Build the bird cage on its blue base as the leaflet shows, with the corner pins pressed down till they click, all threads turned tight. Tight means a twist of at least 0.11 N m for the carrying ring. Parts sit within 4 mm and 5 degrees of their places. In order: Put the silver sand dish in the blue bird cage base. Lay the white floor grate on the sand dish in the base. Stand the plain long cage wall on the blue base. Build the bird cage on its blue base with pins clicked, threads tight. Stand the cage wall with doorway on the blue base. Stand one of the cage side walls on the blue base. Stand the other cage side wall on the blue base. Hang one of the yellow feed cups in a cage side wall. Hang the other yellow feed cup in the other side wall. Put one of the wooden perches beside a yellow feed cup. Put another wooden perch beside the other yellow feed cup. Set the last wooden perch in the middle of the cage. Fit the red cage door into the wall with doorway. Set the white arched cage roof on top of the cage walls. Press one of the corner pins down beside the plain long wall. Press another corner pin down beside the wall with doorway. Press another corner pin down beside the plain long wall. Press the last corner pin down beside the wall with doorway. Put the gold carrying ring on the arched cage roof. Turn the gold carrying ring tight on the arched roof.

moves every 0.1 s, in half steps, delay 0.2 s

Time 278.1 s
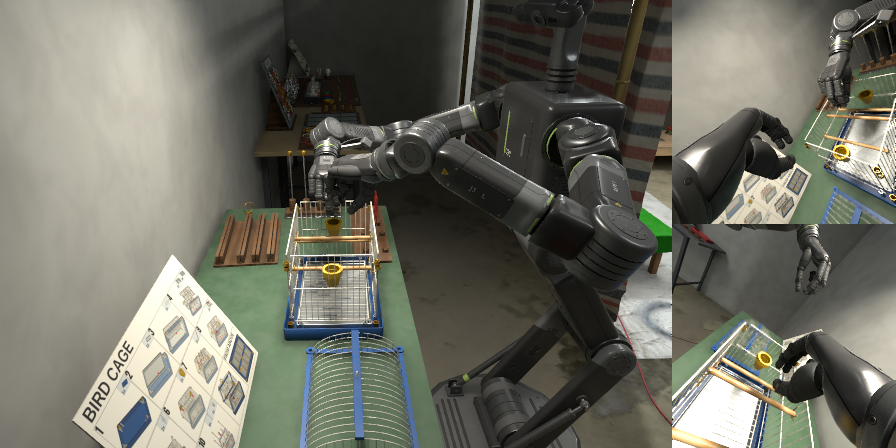C526 R494621519498592461499461408015t515532625i523562625m507562626r490540566l479539559e546605612 L502592463473594522573535441015t515468624i524438625m506438625r490460566l479460559e595584404

Rt500464497i493534496m501487461
Rt500475496m501496471
Ri496509497
hold
Rm500501496
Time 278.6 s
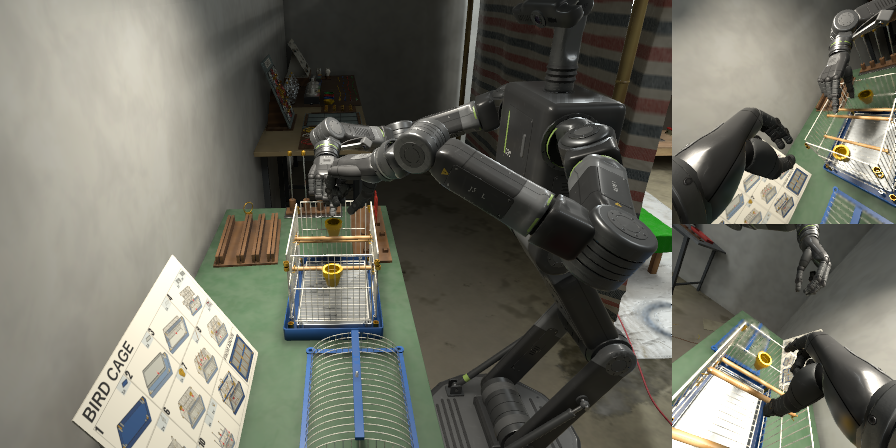C526 R494621519498592461499461408068t515490623i517605624m506542580r490540566l479539559e546605612 L502592463473594522573535441015t515468624i524438625m506438625r490460566l479460559e595584404

hold
hold
hold
R480484514496516505500t500508502i499492502
R458472526492530510500t500513502i499487502e507492533
R445466537489538513500t501515500i500484497
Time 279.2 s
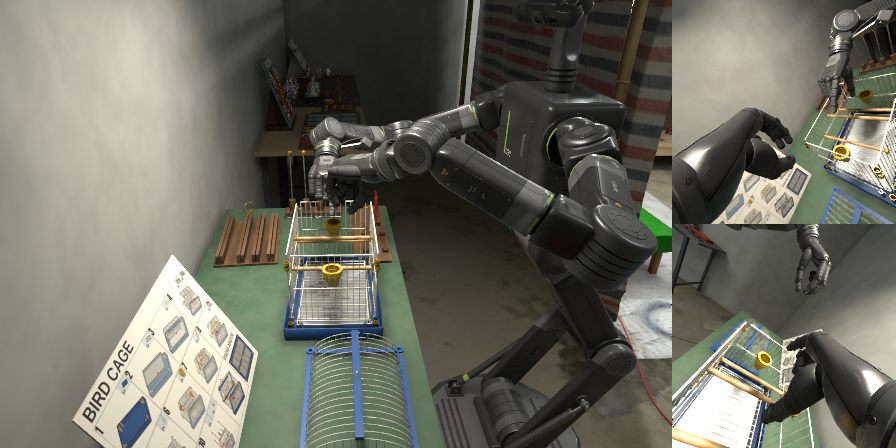C526 R494621519498592461499461408071t515488623i516605624m506543574r490540566l479539559e546605612 L502592463473594522573535441015t515468624i524438625m506438625r490460566l479460559e595584404

R446468539488538515500t500512495i500488494
R447470542488538515500t500510490i500490488
R450472545488538515500t501511484i501489486
R455478551490538515500t501508488i501496492
R456484558490538515500t501505492i501497494
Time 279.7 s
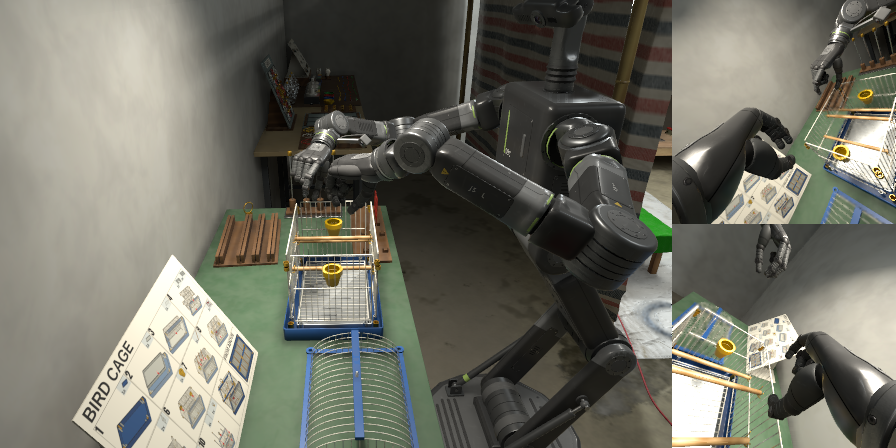C526 R478613529473586457473450418036t516511615i515580614m506543574r490540566l479539559e549604622 L502592463473594522573535441015t515468624i524438625m506438625r490460566l479460559e595584404

R457490567492538516500t499501499i499501500
R461492573492538516500t499503500i500496499m500500498r500500498l500500499
R467494579494538517500t499500500i500501500m501500500r500500501l500499500
R473496586495538519500t500502499i500498499m500500499r500500499
R477500592497536520500t501504499i501497499m500500497r500500497l500500498
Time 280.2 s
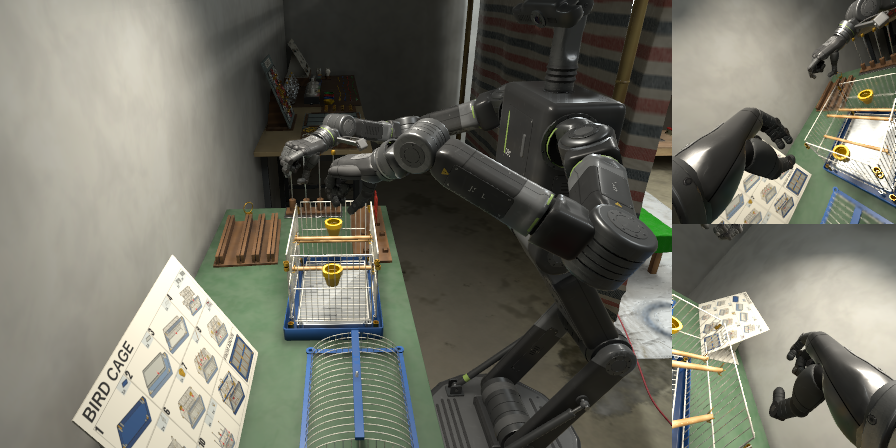C526 R467610545449578464456440433029t515517608i516577609m506543573r490540565l479539559e556607632 L502592463473594522573535441015t515468624i524438625m506438625r490460566l479460559e595584404

R484502597498536521500t501505499i501495499r500500497l501501497
R489502601500536522500t501506498i501494498m500500497r500500497
R496504606503536525500t500498499i500502499m500500503r500500502l500500502
R507506610505534526500m500500504r500500502l500500502
R518508614510532525500
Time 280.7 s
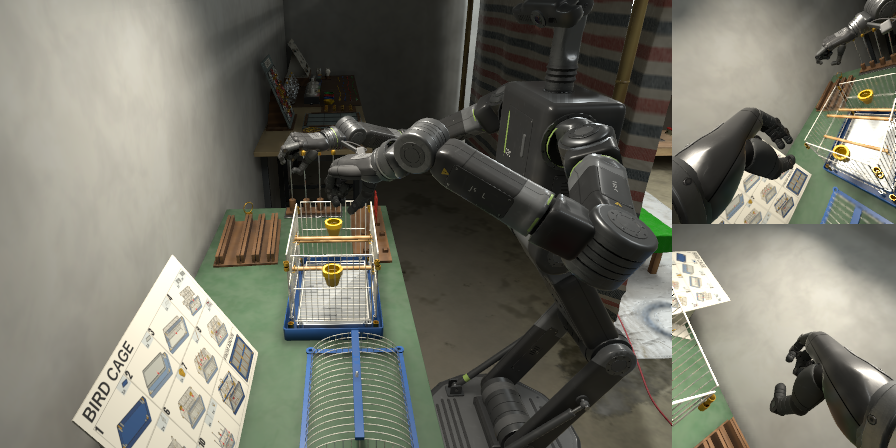C526 R462610570427566482450431449021t516522606i517572607m506543571r490540563l479540557e567619638 L502592463473594522573535441015t515468624i524438625m506438625r490460566l479460559e595584404

R526510615511532526500r500500502l500500501
R534510612513530527500
R544514609518526526500
R551514606521522528500
R562516601524520526500
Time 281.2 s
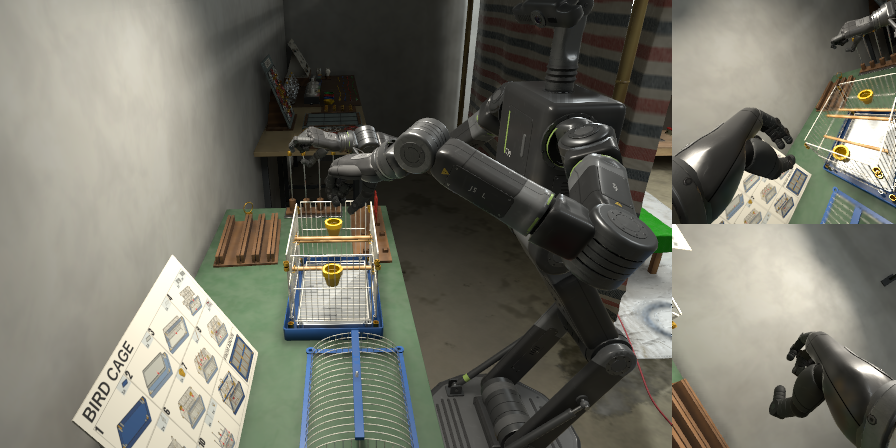C526 R469612598413549508453424454027t516518606i517576607m506543574r490540566l478539559e587632641 L502592463473594522573535441015t515468624i524438625m506438625r490460566l479460559e595584404

R569518598527518525500
R577522590531512525500
R581526579534508522500
R587530568537504521500
R588534560537500516500
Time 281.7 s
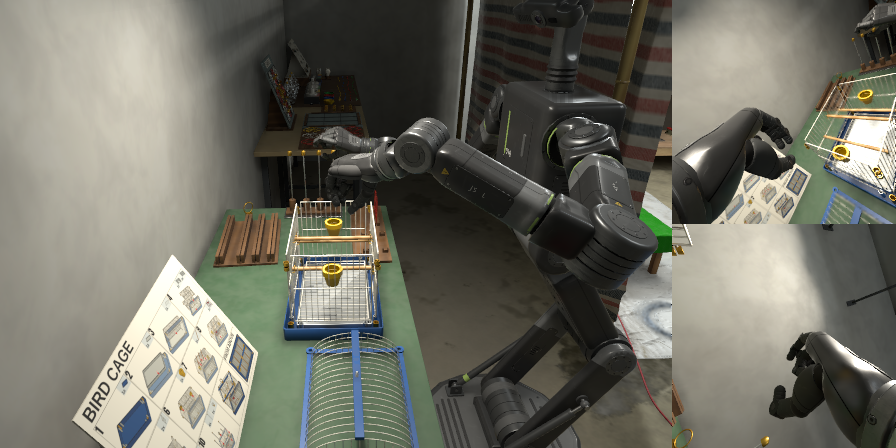C526 R486616622407525528463428441027t516518606i517576607m506543574r490540566l478539559e612641642 L502592463473594522573535441015t515468624i524438625m506438625r490460566l479460559e595584404

R590542550538496513500
R589548541539492511500
R588554532540488507500
R587560525540486503500
R585566520537484497500
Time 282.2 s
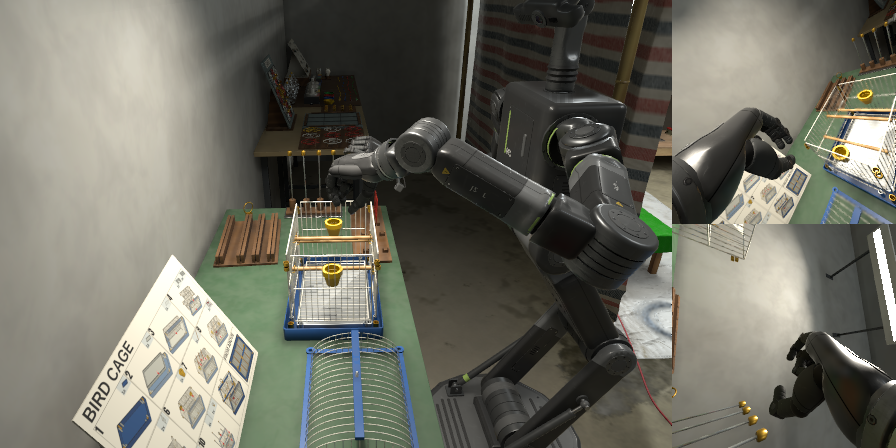C526 R508626633404505528474448419027t516518606i517576607m506543574r490540566l478539559e638640641 L503592463473594522573535441015t515468624i524438625m506438625r490460566l479460559e595584404

R585572518536482495500
R582578515535480492500
R580586514532480489500
R577592511531480486500
R576592510530480484500
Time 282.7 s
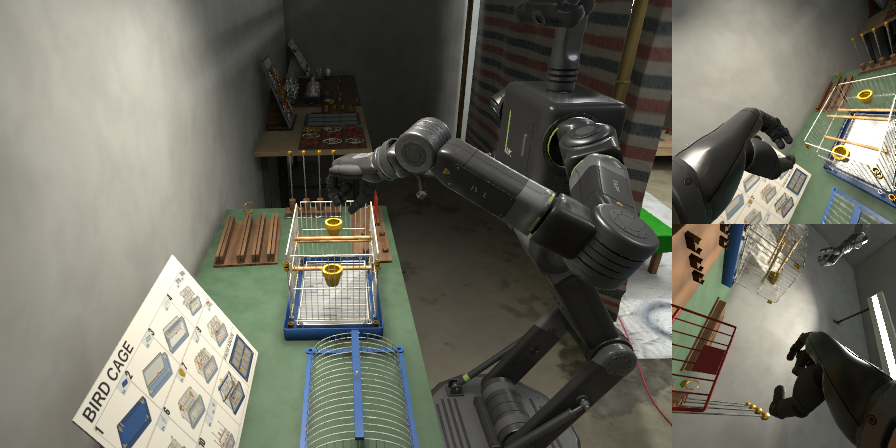C526 R529644636401504513486477404027t516518606i517576607m506543574r490540566l478539559e654631643 L503592463473594522573535441015t515468624i524438625m506438625r490460566l479460559e595584404

R574594509530478484500
R569586510527480485500
R545556505517488489500
R519524501
hold
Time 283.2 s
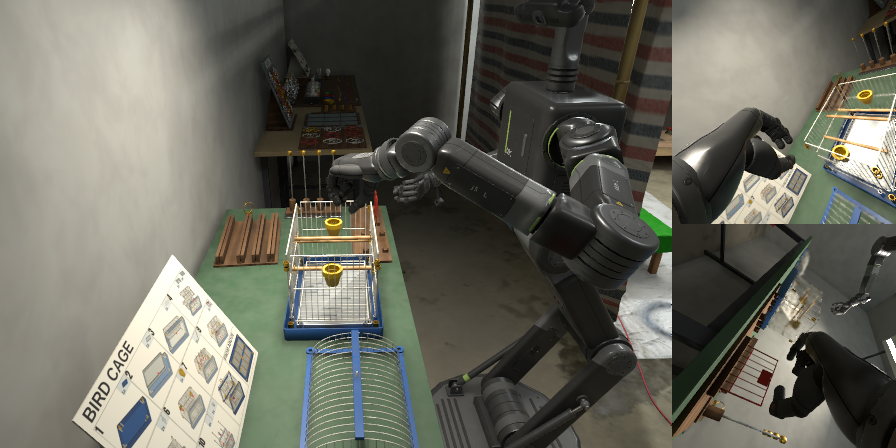C526 R546664637401514500500500400027t516518606i517576607m506543574r490540566l478539559e661624645 L503592463473594522573535441015t515468624i524438625m506438625r490460566l479460559e595584404

hold
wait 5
R494502498
hold
hold
hold
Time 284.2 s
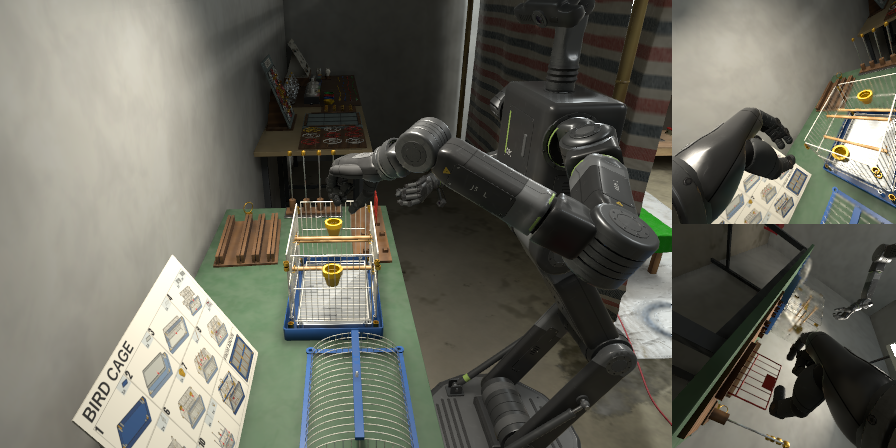C526 R546665637401515500500500400027t516518606i517576607m506543574r490540566l478539559e661624645 L503592463473594522573535441015t515468624i524438625m506438625r490460566l479460559e595584404

R461498500501498498500
R428498498
R415498499
R427500500
R444500500
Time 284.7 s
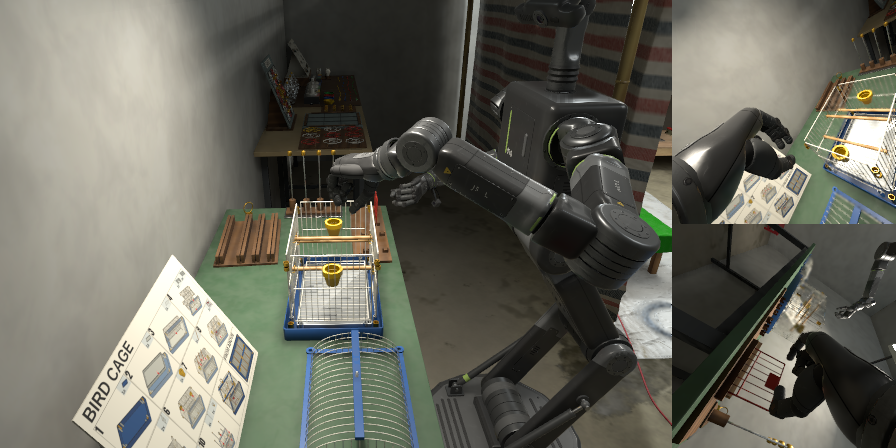C526 R538665637401515499501500400027t516518606i517576607m506543574r490540566l478539559e652626649 L503592463473594522573535441015t515468624i524438625m506438625r490460566l479460559e595584404

R462498498
R481498499
R492498499
hold
hold
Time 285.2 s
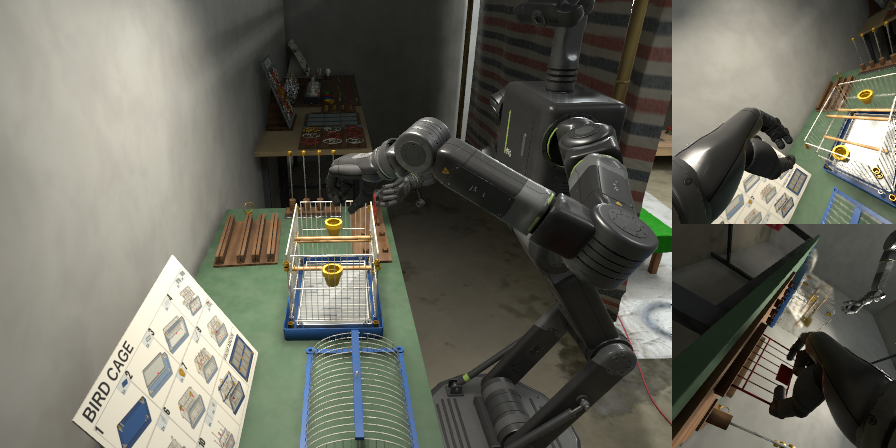C526 R527665637401516499501500400027t516518606i517576607m506543574r490540566l478539559e644628651 L503592463473594522573535441015t515468624i524438625m506438625r490460566l479460559e595584404

Rt500502500i500498501
Rt500504500i500496501
Rt501504500i500495500
Rt501504500i501495500
Rt500498500i501495500
Rt499499500i500498500
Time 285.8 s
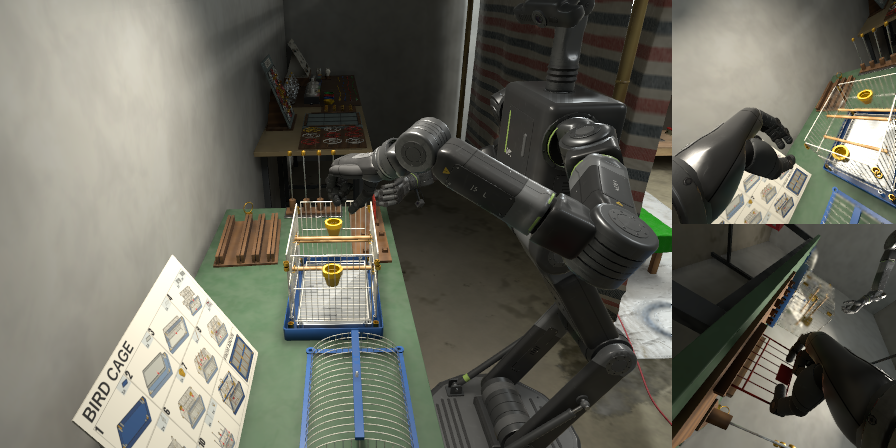C526 R527665637401516499501501400022t517521606i517572608m506543574r490540566l478539559e644628651 L503592463473594522573535441015t515468624i524438625m506438625r490460566l479460559e595584404

Rt499502499i500497498m500500498r500500498l501500499
Rt500503499m500500497r500500497l501500497
Rt501505499i501496498m500500497
Rt501505499i501493498m500500497r500500497
Rm500500497r500500497l500500498
Rt501506499i501492498m500500497l500500498
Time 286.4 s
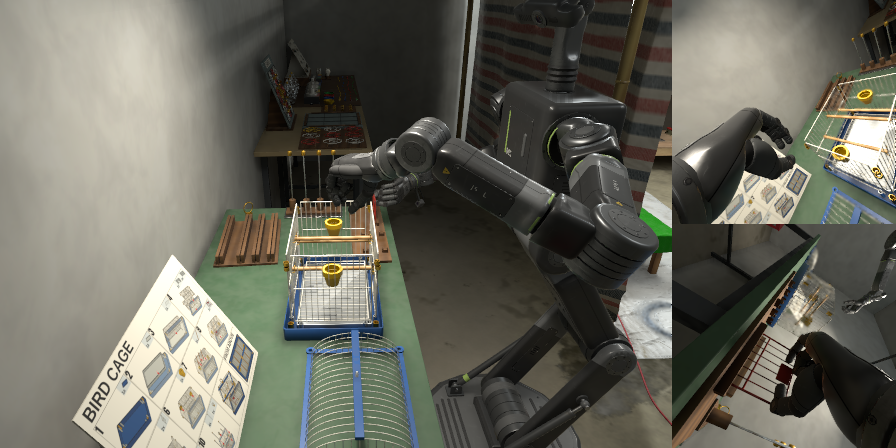C526 R527665637401516499501501400022t516521607i517571608m506544571r490540563l479539557e644628651 L503592463473594522573535441015t515468624i524438625m506438625r490460566l479460559e595584404

Rt500506498m500500497r500500497l501501498
Rm500500497l501501498
Rm500500497r500501497l500501498
hold
R499492502m500501497r500501498l500501498
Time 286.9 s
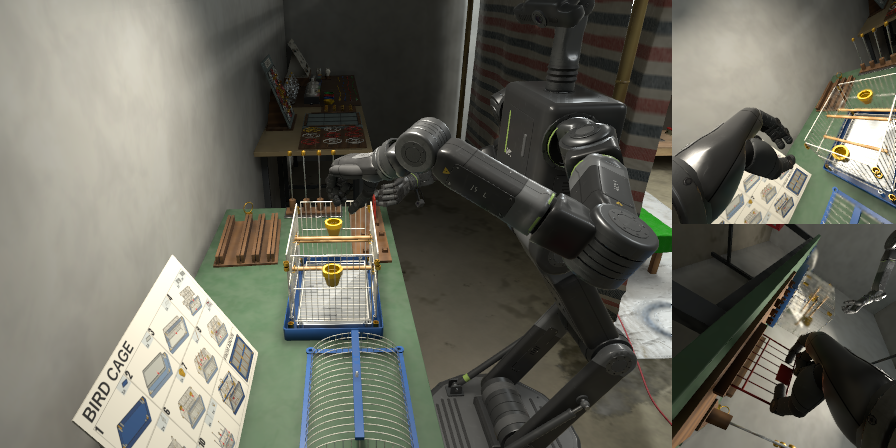C526 R527665637401516499501501400022t516521607i517571608m506544566r490540559l479540554e644628651 L503592463473594522573535441015t515468624i524438625m506438625r490460566l479460559e595584404

R499480502
R498458499
R498434499r500501499l500501499
R499436497
R499462497
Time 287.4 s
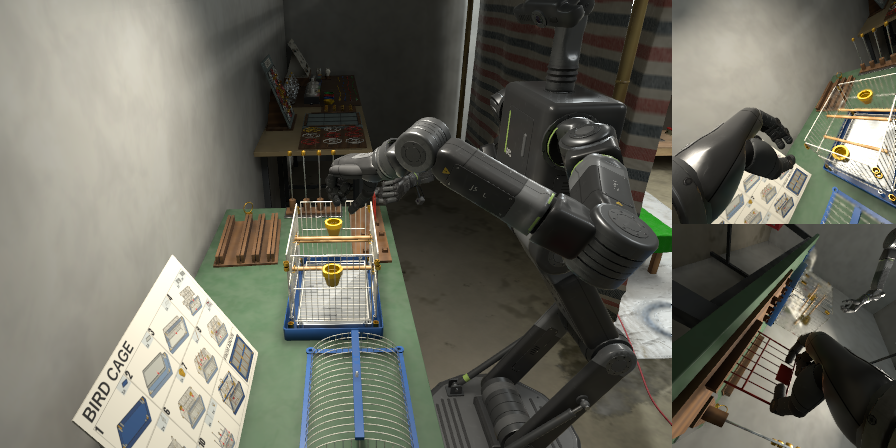C526 R527660637401516499501501400022t516521607i517570608m506545563r490541557l479541552e646624654 L503592463473594522573535441015t515468624i524438625m506438625r490460566l479460559e595584404

Rr499501499
hold
hold
hold
hold
hold
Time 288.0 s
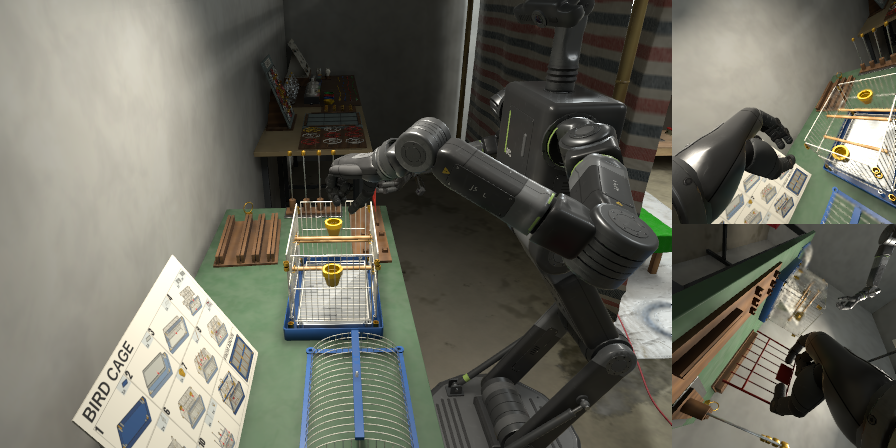C526 R527653637401516499501501400021t516521607i517569608m506545563r490543556l478542551e647622655 L503592463473594522573535441015t515468624i524438625m506438625r490460566l479460559e595584404

R503496454
R508492409
R510490380
R508488379
R508490379
R508490379500500500500
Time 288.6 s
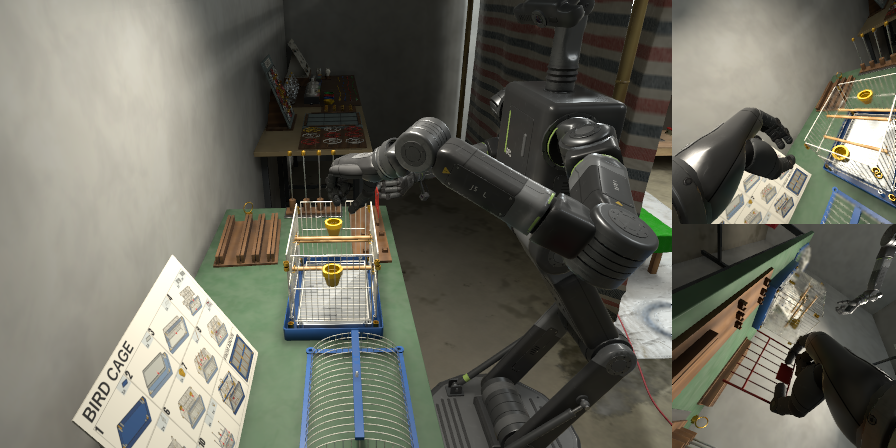C526 R528652616401516499501501400020t516522607i517568607m506545563r490543556l478542551e648623654 L503592463473594522573535441015t515468624i524438625m506438625r490460566l479460559e595584404

R508490381
R508490381
R508490379498500499500
R509490381
R509490381500500500500
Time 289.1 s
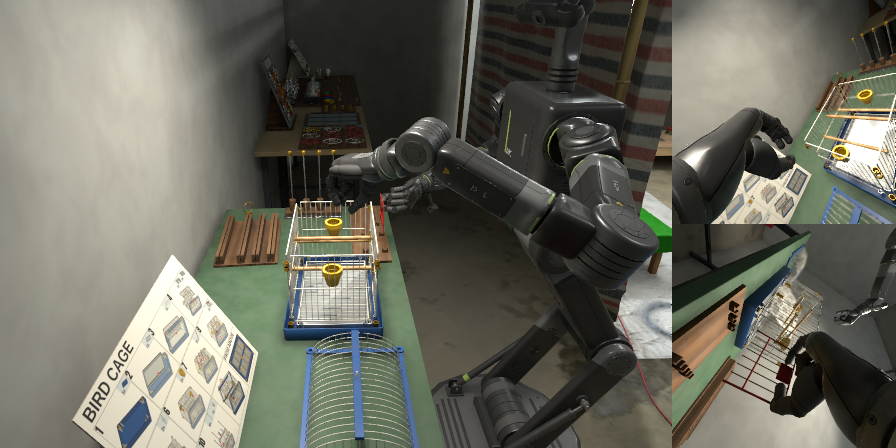C526 R530650586401515500500500400020t516522607i517568607m506545563r490543556l478542551e638625656 L503592463473594522573535441015t515468624i524438625m506438625r490460566l479460559e595584404

R509492381
R509492381
R509490381
R510490380
R508490379
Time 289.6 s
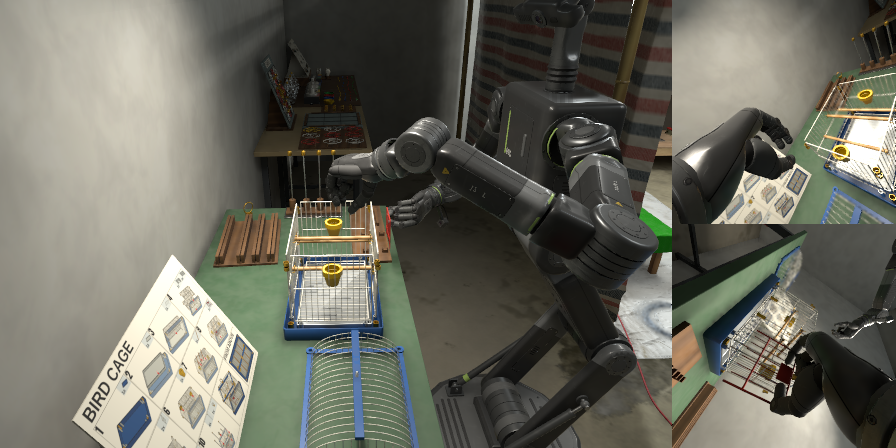C526 R532648557401515501499500400020t516522607i517568607m506545563r490543556l478542551e618636648 L503592463473594522573535441015t515468624i524438625m506438625r490460566l479460559e595584404

R509490381500500500500
R507490383
R498492388
R483496399
R457504434
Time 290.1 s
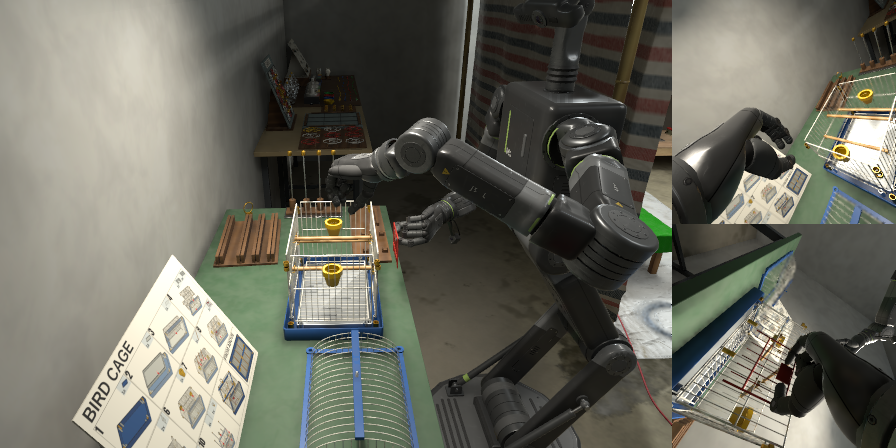C526 R534646527401515501499501400020t516522607i517568607m506545563r490543556l478542551e608651622 L503592463473594522573535441015t515468624i524438625m506438625r490460566l479460559e595584404

R438512472
R449510498498500499500
hold
R497498503
hold
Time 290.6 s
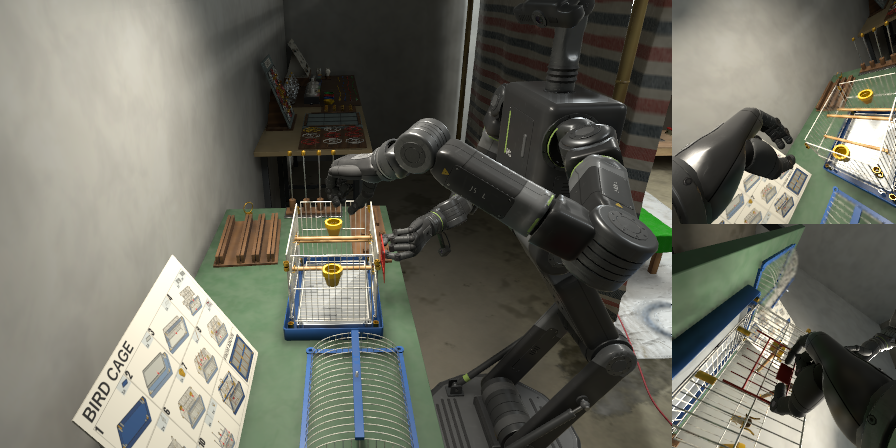C526 R524647518401515501499500400020t516522607i517568607m506545563r490543556l478542551e601653612 L502592463473594522573534441015t515468624i524438625m506438625r490460566l479460559e595584404

hold
R501500503
hold
hold
hold
hold
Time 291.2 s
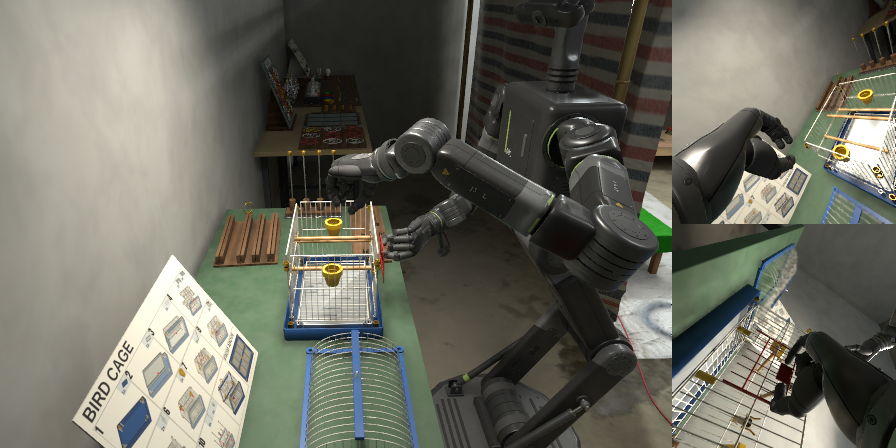C526 R524647518401515501499500400020t516522607i517568607m506545563r490543556l478542551e601653612 L502592463473594522573535441015t515468624i524438625m506438625r490460566l479460559e595584404

hold
hold
R501498503
R503498503
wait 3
R486506503499504502500
R473512504500506506500e500502489
R477520504
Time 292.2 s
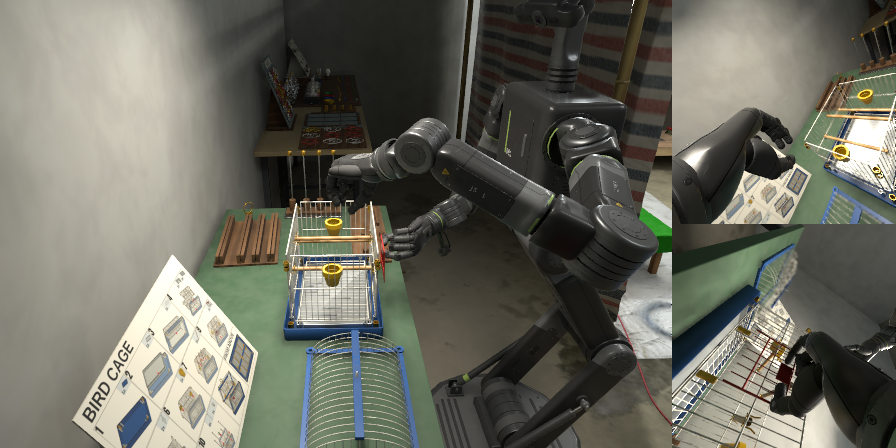C526 R523648518401515502498500400020t516522607i517568607m506545563r490543556l478542551e601653612 L503592463473594522573535441015t515468624i524438625m506438625r490460566l479460559e595584404

R489520502
R499518502
R501512503t501507498i501494498
hold
hold
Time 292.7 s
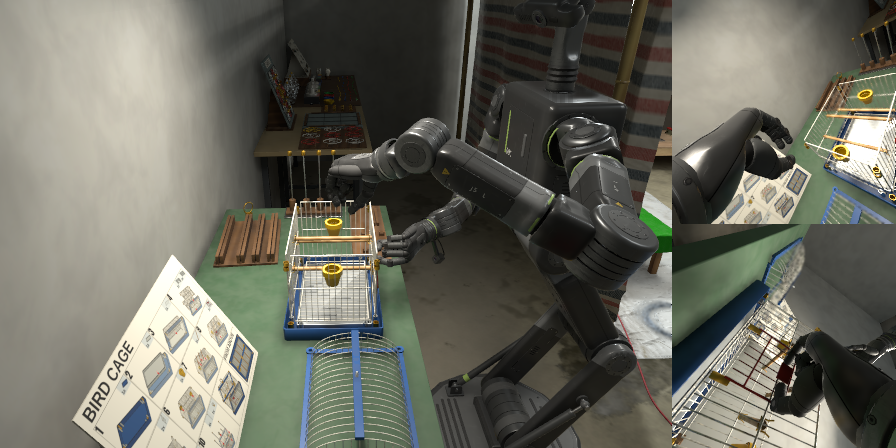C526 R520652519401512504496500400019t516522607i517567607m506545563r490543556l478542551e602654610 L503592463473594522573535441015t515468624i524438625m506438625r490460566l479460559e595584404

hold
hold
Rt500504498i501496499
Rt499502498i500498499m500500501r500500501l500499501
R499498502m500500502r500500502l501499502
R499496502i500497499m500500503
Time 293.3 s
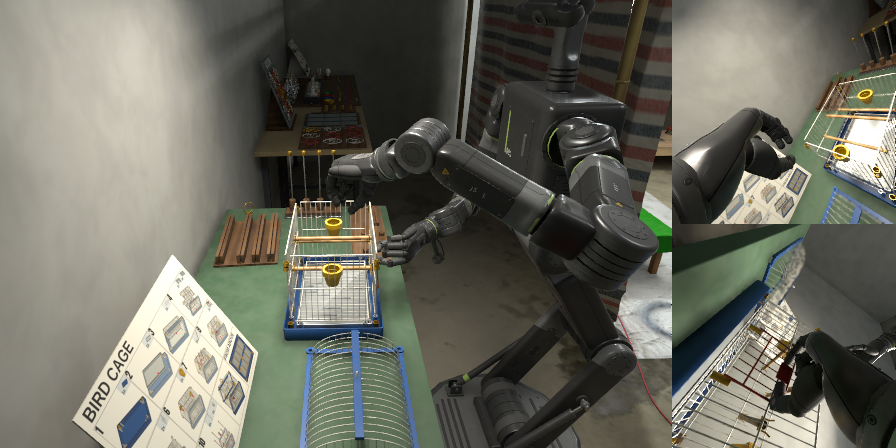C526 R520652519401512504496500400018t517523607i517567608m506545563r490543556l478542551e602654611 L502592463473594522573535441015t515468624i524438625m506438625r490460566l479460559e595584404

Rr500499502l501499502
R499498502
hold
hold
R501508503
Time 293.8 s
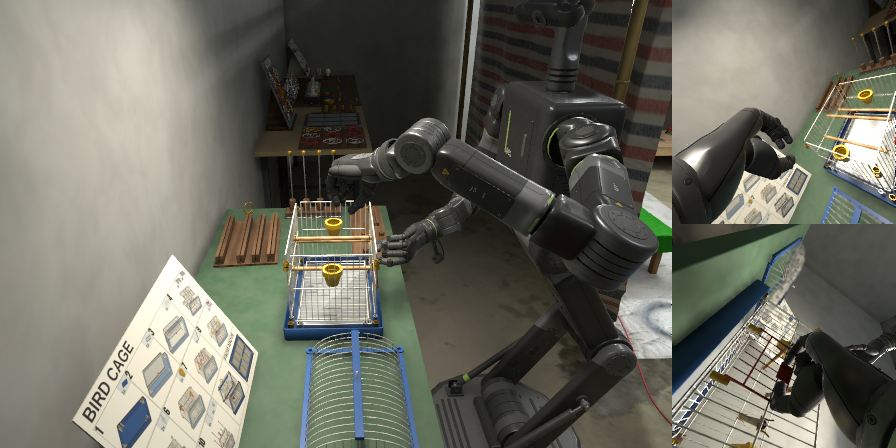C526 R520652519401512504496500400018t517523607i517568607m506545566r490541559l479541554e602653611 L502592463473594522573535441015t515468624i524438625m506438625r490460566l479460559e595584404

R501518503
R502516501t499503498
Ri501496499r500501500
R499500502t499504498i501495499m500500499r500501499l500501499
Rm500500498r500501498
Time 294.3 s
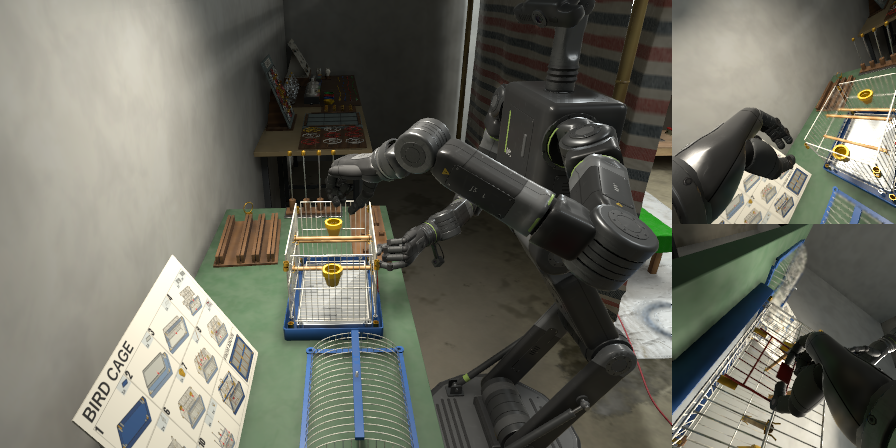C526 R520654519401512504496500400018t517523607i517568607m506545566r490542559l479541554e604654610 L503592463473594522573535441015t515468624i524438625m506438625r490460566l479460559e595584404

Ri501495498l500501498
Rm500500498r500501498
Rt499505497i501494498
R499496502t499506497
R501484503
R501472503
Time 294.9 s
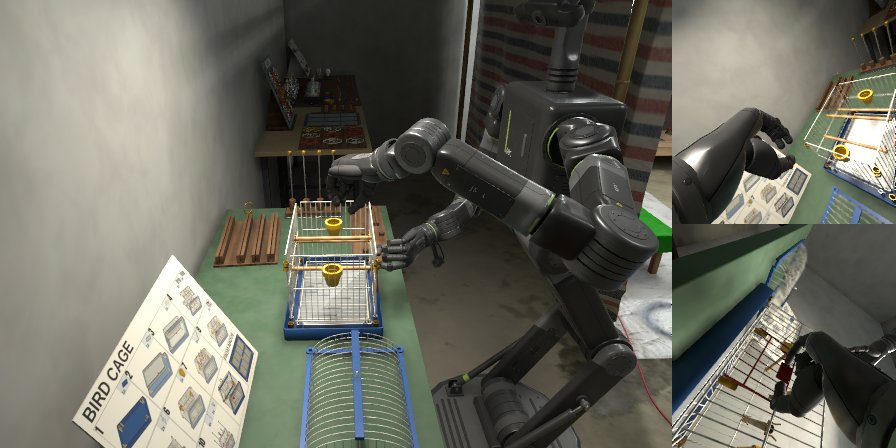C526 R520654519401512504496500400018t517523607i518568608m506545563r490543556l478542551e604654610 L503592463473594522573535441015t515468624i524438625m506438625r490460566l479460559e595584404

R501464503
R501466503
R502478501
R502490501
hold
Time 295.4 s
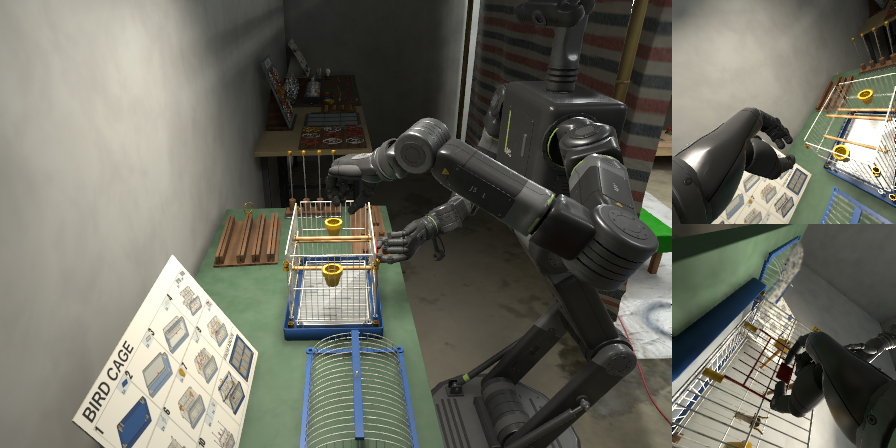C526 R520648519401512504496500400018t517524607i518568608m506545563r490543556l478542551e600653611 L502592463473594522573535441015t515468624i524438625m506438625r490460566l479460559e595584404

hold
hold
R499502504502496507500
R496504505505492510500
R497504507505492508500
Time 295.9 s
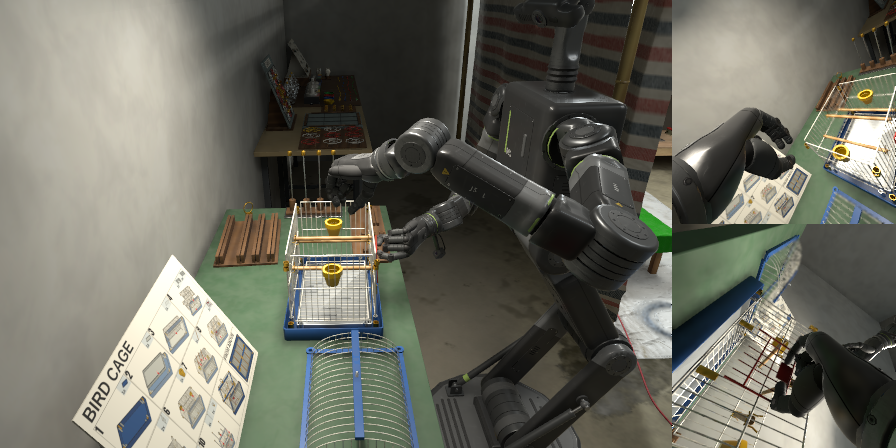C526 R520647519401511503497500400018t517524607i518568608m506545563r490543556l478542551e600653611 L502592463473594522573535441015t515468624i524438625m506438625r490460566l479460559e595584404

hold
hold
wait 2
R500506500
R499514502
R501520503
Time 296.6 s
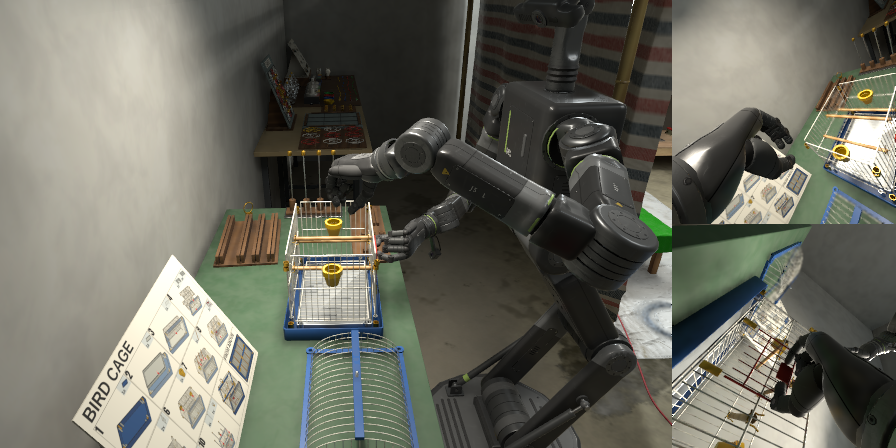C526 R520648519400507500501503400018t517524608i518568608m506545563r490543556l478542551e600652613 L502592463473594522573535441015t515468624i524438625m506438625r490460566l479460559e595584404

R501520503
R501518503
R501518503
R501512503
hold
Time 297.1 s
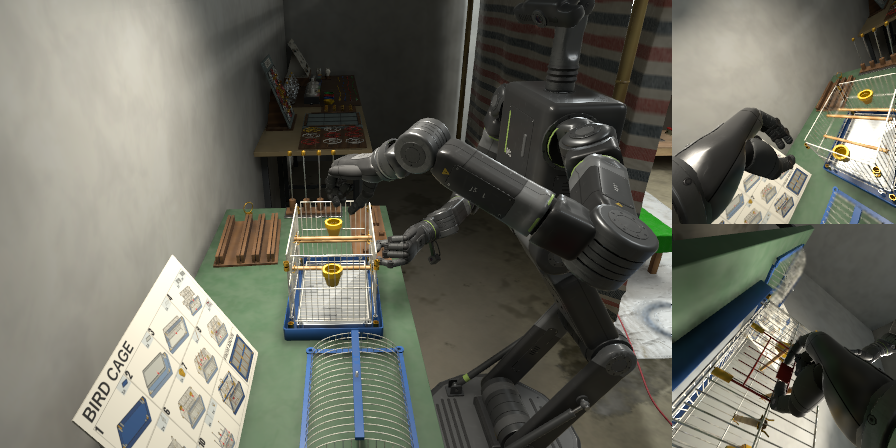C526 R520652519400507500501503400018t517524608i518568608m506545563r490543556l478542551e603653613 L503592463473594522573535441015t515468624i524438625m506438625r490460566l479460559e595584404

hold
Rt499504498i501495498
Rt500501499i500498499
Rt500499500i500501500
Rt500498500i500502500
Rt500497500i500503500
Rt499497500i499504500m500500501
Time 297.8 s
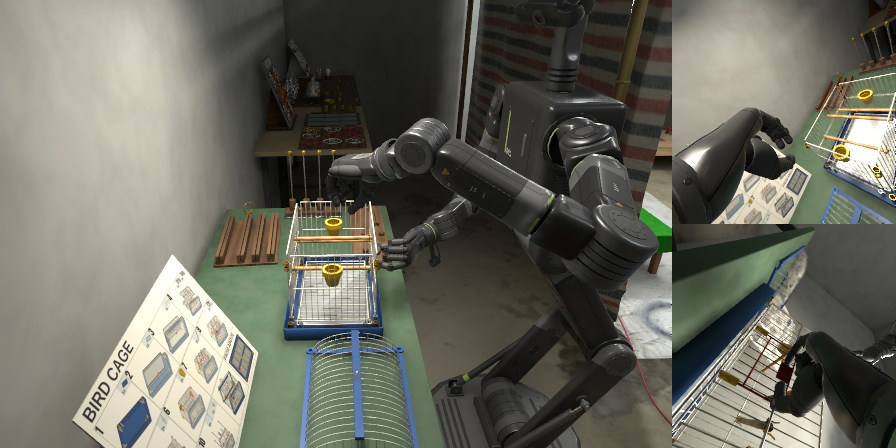C526 R520654519400507500500503400019t517523608i518568608m506545563r490543556l478542551e604653612 L502592463473594522573535441015t515468624i524438625m506438625r490460566l479460559e595584404

Rt499496499i499506500m500499505r500500503l500500503
Rm500498507r500498506l501498505
Rm500499507r500499504l500499503
Rm500500506r500498505l501497504
R504500501r500498504
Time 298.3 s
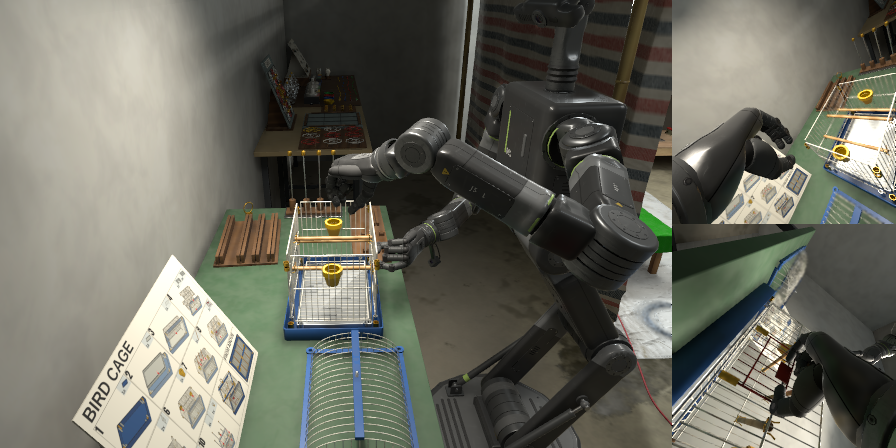C526 R520654519400507500500503400026t516518607i517575608m506543569r490542561l478540555e604653612 L502592463473594522573535441015t515468624i524438625m506438625r490460566l479460559e595584404

R514498501l501499503
R527498502m500500501r500500502
R540498503
R551500502l500500501
R568498503r500500501
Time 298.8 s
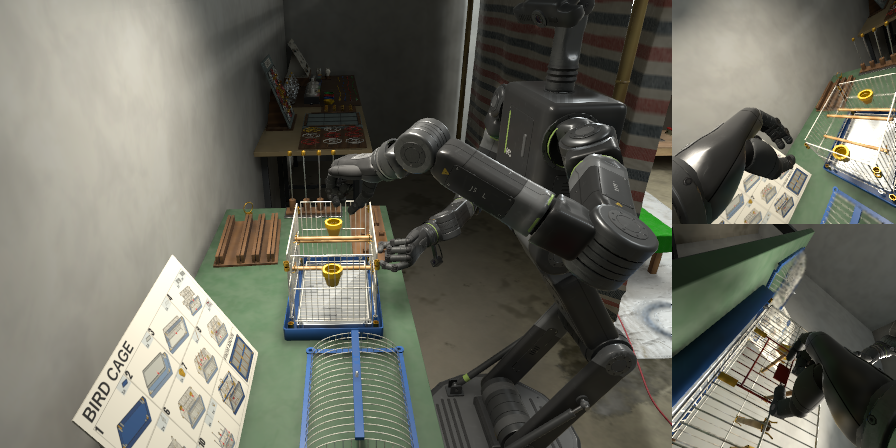C526 R523654519400507500501503400027t516518607i517576608m506543574r490540565l479539559e607654613 L502592463473594522573535441015t515468624i524438625m506438625r490460566l479460559e595584404

R575498501
R553498501
hold
hold
R497498501
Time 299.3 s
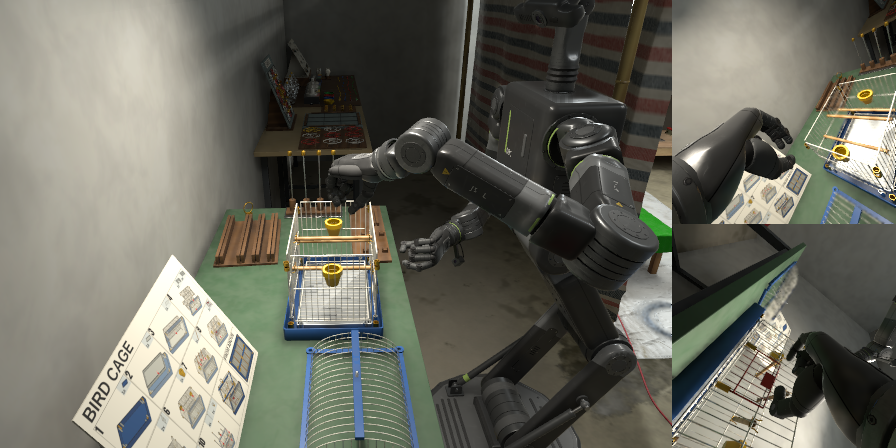C526 R538654519400507500501503400027t516518607i517576608m506543574r490540566l479539559e618655613 L503592463473594522573535441015t515468624i524438625m506438625r490460566l479460559e595584404

hold
hold
hold
Lt500501500i500498501m500501500
Lt500510502i499488503m499508494
R499500502 Lt500526502i497473502m499518476
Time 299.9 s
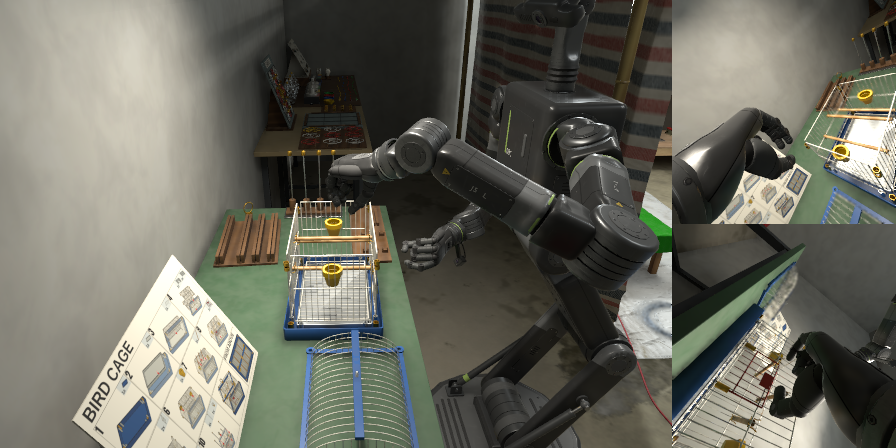C526 R538654519400507500500503400027t516518607i517576608m506543574r490540566l479539559e618655613 L503592463473594522573535441016t515468624i524437625m506438625r490460566l479460559e595584404

Lt500537500i494464499m500519459
Lt500534497i495469496m501509460
Li494483496m501501477
Lm500500492
Lm500499496
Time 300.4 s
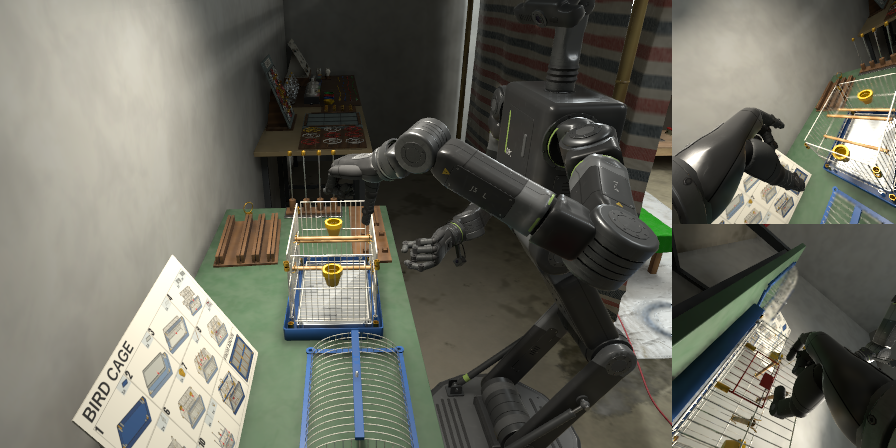C526 R538654519400507500500503400027t516518607i517576608m506543574r490540566l479539559e618655613 L503592463473594522573535441068t515509624i518396625m506457579r490460566l479460559e595584404

hold
Rt500500501i499501502
Rt501496508i498507510 Lm500500499
Rt503487515i498518516
Rt499476515i499523513
Rt498476509i501518506
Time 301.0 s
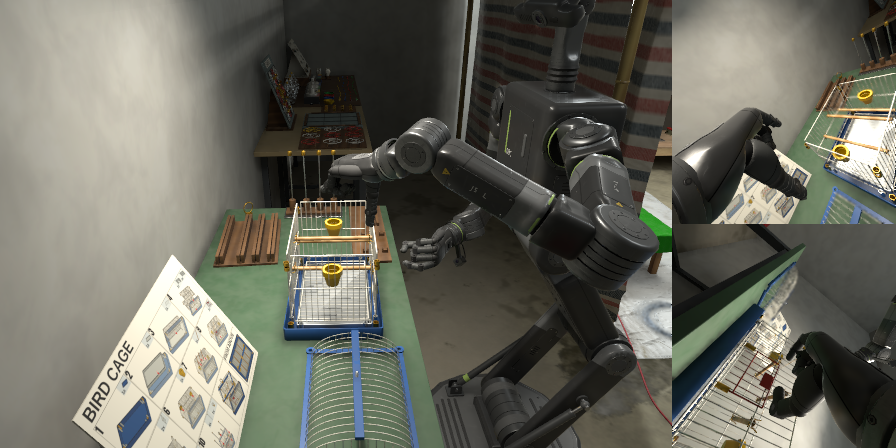C526 R538654519400507500500503400036t517513615i514585619m506543574r490540566l479539559e618655613 L503592463473594522573535441071t515512623i516395624m506456575r490460566l479460559e595584404

Rt500484502
Rt499492499i501505499
hold
hold
hold
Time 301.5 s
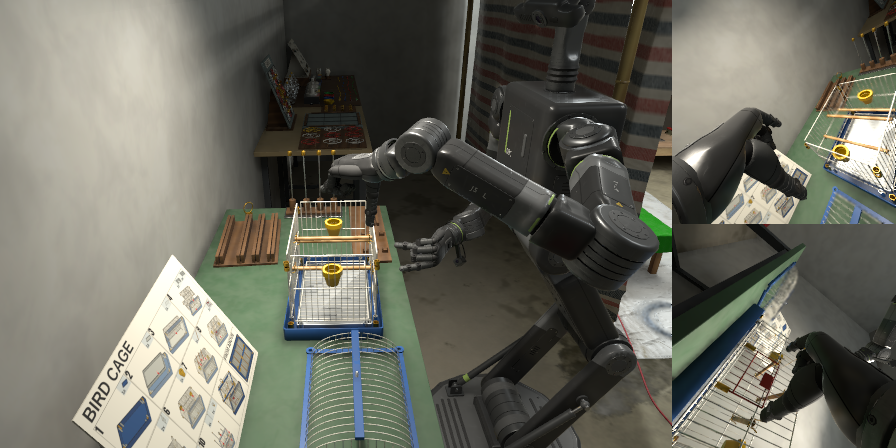C526 R538654519400507500500503400071t515488623i515605624m506543574r490540566l479539559e618655613 L503592463473594522573535441071t515512623i516395624m506457574r490460566l479460559e595584404

hold
B498504500
B496511500
B492520500
B489529499
B486537499
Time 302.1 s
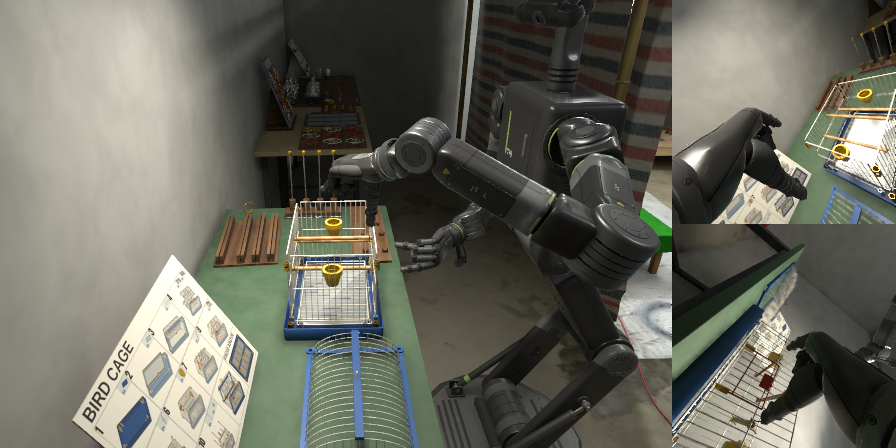C526 R538654517400507500501502400072t515487623i515605623m506543574r490540566l479539559e620655609 L503592461473594521573534441071t515512623i516395624m506457574r490460566l479460559e597584400

B483543499
B481548499
B479552499
B478556499
B478557499
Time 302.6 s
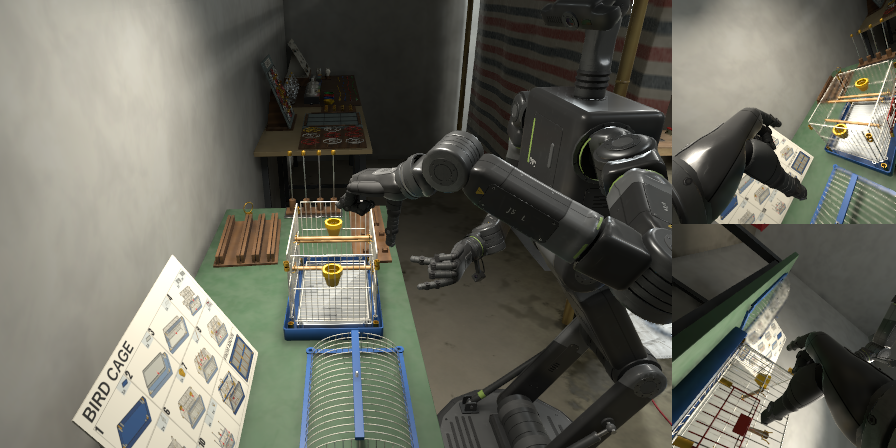C526 R548654494400507500500503400072t515487623i515605623m506543574r490540566l479539559e630655585 L513592438473594522573535441071t515512623i516395624m506457574r490460566l479460559e607584376

B477558499
B478556499
B479554499
B480550499
B482545499
